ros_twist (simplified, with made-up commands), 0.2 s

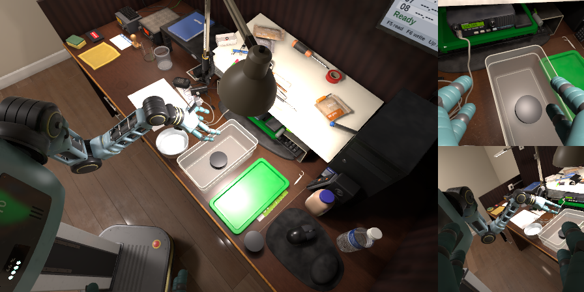R 381 -62 474, -28 94 -19, 91 20 -38, 112, tips 19 -66 131, 19 66 131, -19 66 131, -19 -66 131. L 435 447 211, 66 31 -69, 45 -89 3, 89, tips 19 53 131, 19 -52 131, -19 -52 131, -19 52 131. Camera 507 -47 900, -4 51 -86, 100 6 -1

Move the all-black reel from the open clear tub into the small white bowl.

right_twist: {linear: {x: 0.000, y: 0.000, z: 0.000}, angular: {x: 0.00, y: 0.00, z: 0.00}}
right_gripper: {position: 0.112}
right_thumb: {thumb_x: 0.000, thumb_y: 0.000, thumb_z: 0.000}
right_index: {index_x: 0.000, index_y: 0.000, index_z: 0.000}
right_middle: {middle_x: 0.000, middle_y: 0.000, middle_z: 0.000}
right_ring: {ring_x: 0.000, ring_y: 0.000, ring_z: 0.000}
left_twist: {linear: {x: 0.038, y: -0.115, z: -0.127}, angular: {x: -0.14, y: 0.30, z: 0.59}}
left_gripper: {position: 0.089}
left_thumb: {thumb_x: 0.000, thumb_y: 0.000, thumb_z: 0.000}
left_index: {index_x: 0.000, index_y: 0.000, index_z: 0.000}
left_middle: {middle_x: 0.000, middle_y: 0.000, middle_z: 0.000}
left_ring: {ring_x: 0.000, ring_y: 0.000, ring_z: 0.000}
